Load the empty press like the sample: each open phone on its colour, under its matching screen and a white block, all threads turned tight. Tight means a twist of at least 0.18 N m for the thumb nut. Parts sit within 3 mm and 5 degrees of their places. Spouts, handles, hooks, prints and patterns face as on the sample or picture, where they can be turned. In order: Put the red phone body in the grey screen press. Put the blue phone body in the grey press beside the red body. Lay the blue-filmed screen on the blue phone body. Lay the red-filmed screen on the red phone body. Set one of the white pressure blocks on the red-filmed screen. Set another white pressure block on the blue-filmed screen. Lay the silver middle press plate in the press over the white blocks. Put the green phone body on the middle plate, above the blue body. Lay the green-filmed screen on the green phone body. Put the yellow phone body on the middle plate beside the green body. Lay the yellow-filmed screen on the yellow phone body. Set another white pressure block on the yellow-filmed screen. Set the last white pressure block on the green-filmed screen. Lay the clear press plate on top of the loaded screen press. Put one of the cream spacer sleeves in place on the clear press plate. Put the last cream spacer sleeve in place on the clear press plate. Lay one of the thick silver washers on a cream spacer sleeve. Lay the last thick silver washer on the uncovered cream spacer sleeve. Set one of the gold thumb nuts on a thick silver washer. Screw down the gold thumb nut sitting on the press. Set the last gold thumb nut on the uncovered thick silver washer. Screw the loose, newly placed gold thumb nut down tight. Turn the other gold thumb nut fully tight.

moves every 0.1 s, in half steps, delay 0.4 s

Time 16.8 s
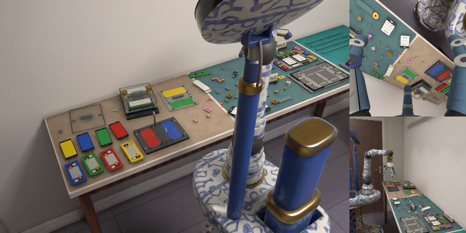C540 R581681551500600499417500445142t500418647i571541647m429541647e559627474

hold
R500494500
R500480500e500482500
R500464500e500464500
R500456500e500456500
R500454500e500458500
R500458500e500460500
R500470500e500460500
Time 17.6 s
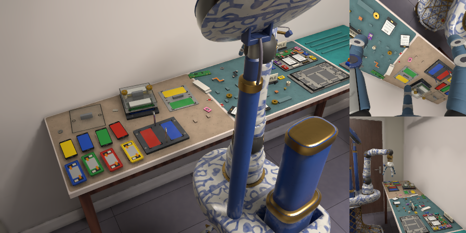C540 R581676551500600499417500445142t500418647i571541647m429541647e559623474

R500486500e500476500
hold
hold
hold
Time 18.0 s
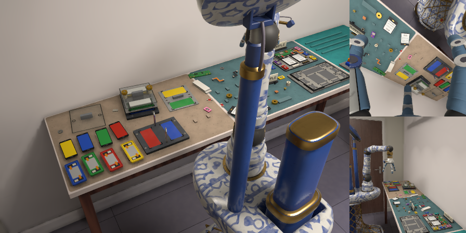C540 R581667551500600499417499445142t500418647i571541647m429541647e559614474

hold
R484498500t500503500i498499500m502499500
R462496500t500508500i493496500m507496500
R432496500t500512500i490494500m510494500
R404496499t500511500i491495500m509495500
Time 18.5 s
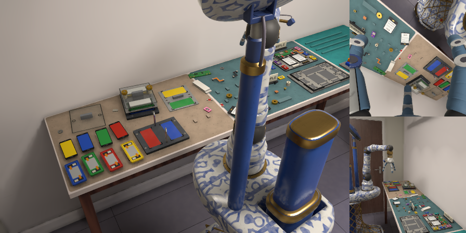C540 R581667551500600499417499445142t500418647i571541647m429541647e559613474

R384496496t500508500i491495500m509495500
R376498493501502502500t500506500i491495500m509495500
R375502492t500505500i491495500m509495500
R371504487t500505500i491495500m509495500
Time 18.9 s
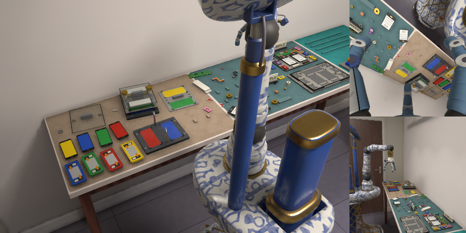C540 R570667551500600499417500445128t500428647i562536647m438536647e557613471

R373506484499502503500t500506500i492495500m508495500
R376508480t500507500i497498500m503498500
R376512476t500508500i497498500m503498500
R376514471t500500499i495497500m505497500
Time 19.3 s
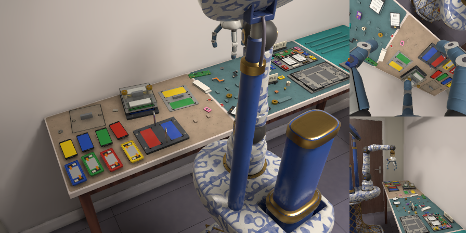C540 R543667549501600500416501446107t500436647i552530647m448530647e555613470

R380516466t500510499i481489497m520489497
R380520462499502503500t500501500i499500500m501500500
R385524459t500505500i498499499m502499499
R386528456t500499501i509505501m490505501
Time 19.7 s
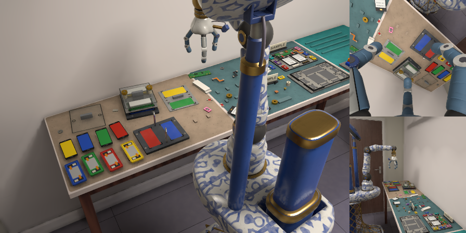C540 R516669544501600500416501446093t500444647i547527647m453527647e553613474

R388532451t500499500m494503500
R390536447499502503500t500499500
R396542445
R397546444
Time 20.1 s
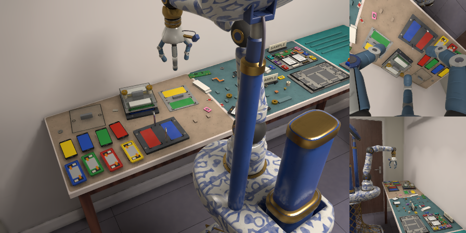C540 R490674536501600500415501447081t500448647i540523646m460523646e547614481

R401552442e446524538
R407558441
R411566439499502503500
R413572440
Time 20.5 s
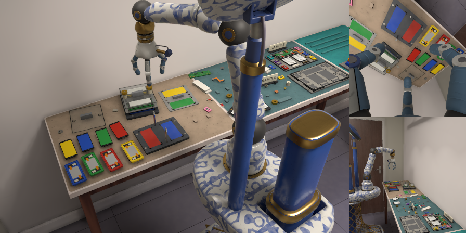C540 R466682523501600500415501448088t500447647i545526647m455526647e537618489

R420580443
R429588447
R436598452
R443604458
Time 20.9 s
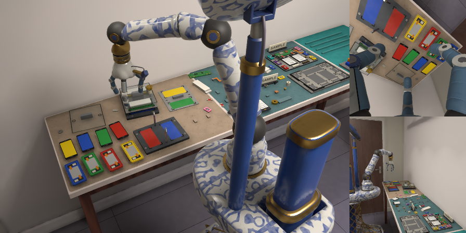C540 R446696510501600500414500449089t500447647i545526647m455526647e522625495

R454612465
R466614475501502502500
R478608484
R486594491
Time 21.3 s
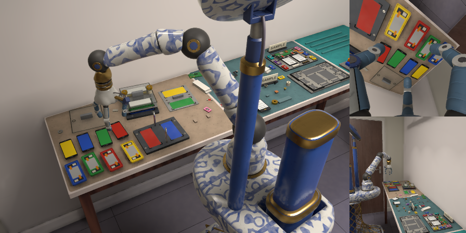C540 R430716498501600500414500449089t500447647i545526647m455526647e507635496

R495574498
R497556499
R500530500
hold
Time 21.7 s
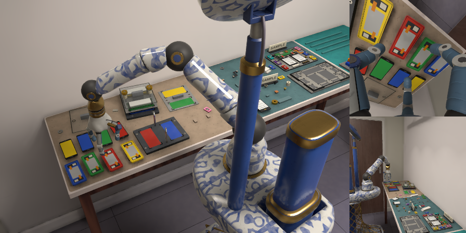C540 R423739492501600500414500449089t500447647i545526647m455526647e497646496

hold
hold
R505508502499500498500
R511520503
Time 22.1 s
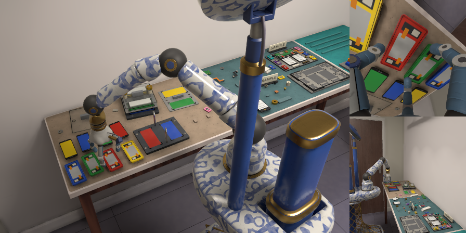C540 R423750492500600500414500449089t500447647i545526647m455526647e495649497

R510528502
R504528500
R500524500
R500518500
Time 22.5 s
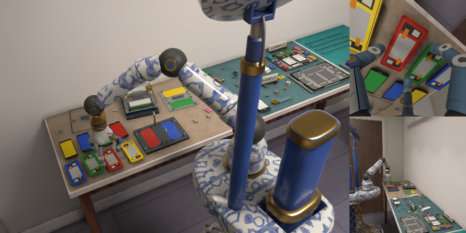C540 R424751492501600500414500449089t500447647i545526647m455526647e494649497

R500512500
hold
hold
hold
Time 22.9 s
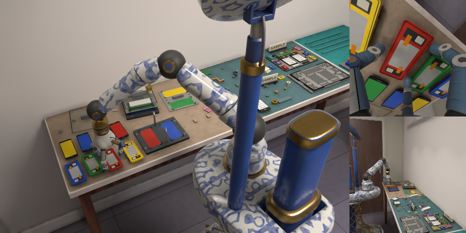C540 R424757492501600500414500449089t500447647i545526647m455526647e493651498

hold
Rt500503500i498499500m503499500
Rt500508500i493496500m507496500
Rt500501500i499499500m502499500
Rt500505499i494496499m506496499
Rt500508499i490494498m510494499
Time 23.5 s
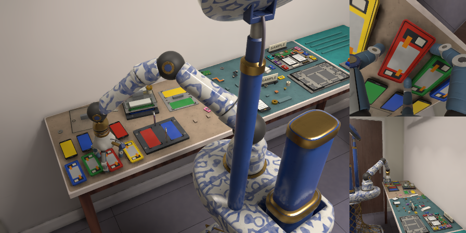C540 R424758492501600500414500449088t500448647i545526647m455526647e493652498

Rt500511499i487493498m513493498
R500498500m510494498
R500492500t500512498i489493498m511493498
R503482501i490492498
R506464503m510492498
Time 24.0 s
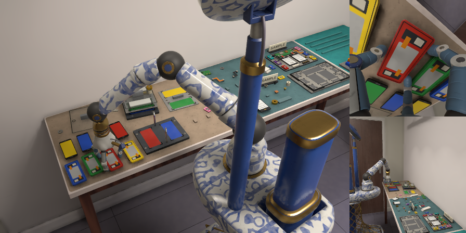C540 R424758492501600500414500449076t500453646i539523646m461523646e493652498

R512450510
R535440527500502500500
R559442548
R580458564500504500500
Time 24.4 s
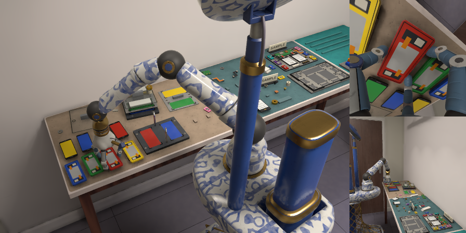C540 R425755493501600500414500449073t500454646i537523646m463523646e495649498

R591476574499504498500i491491498m509491498
R592494575499504498500e568468530
R591510574499504498500e560478532
R583528567499504498500
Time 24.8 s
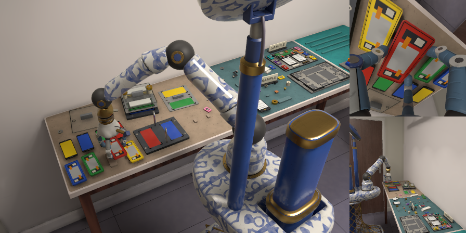C540 R434743500500600500413500451073t500454646i537523646m463523646e507638501

R569538554501504497500
R546538535
R520532516
R506518503i491491498m508491498
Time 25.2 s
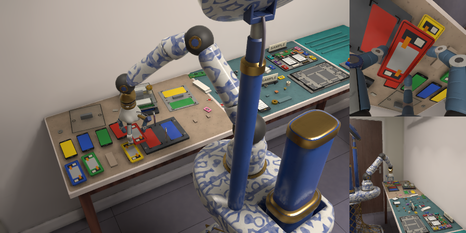C540 R454743517500600499412500453073t500454646i538522646m463522646e520632507

hold
R500498500
hold
hold
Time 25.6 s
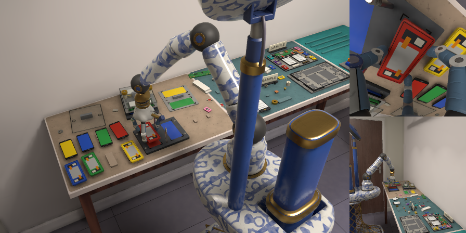C540 R463751523501600499411501455073t500454646i538522646m463522646e521634510

hold
R502510499500502500500t500511499i492491499
R502520499
R501522497
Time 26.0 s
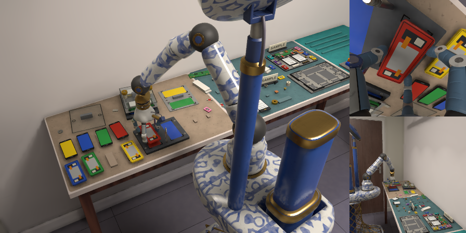C540 R463751523501600500411501455073t500453646i537522646m463522646e521634510

R501518497
R500508500i489494497m510494498
hold
hold
